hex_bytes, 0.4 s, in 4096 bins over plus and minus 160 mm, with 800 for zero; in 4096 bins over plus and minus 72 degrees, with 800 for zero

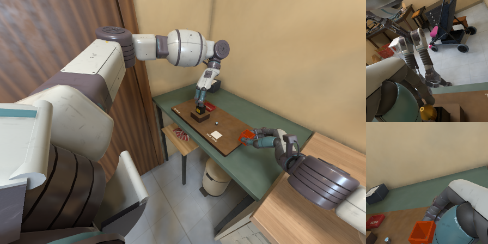R 277 383 340, -48 57 66, 81 0 59, 34, tips 22 29 153, 29 83 154, 6 83 154. L 102 360 577, -1 100 0, 42 1 91, 26, tips 21 -32 153, 34 -78 154, 9 -80 154. Base. Camera 477, 0 66 75, 100 0 0

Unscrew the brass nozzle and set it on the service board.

800800800800800800D678008008008008008008008008008027FC7F77FC8003A6F498186B479A7E78827D07F38AD7C1800800800
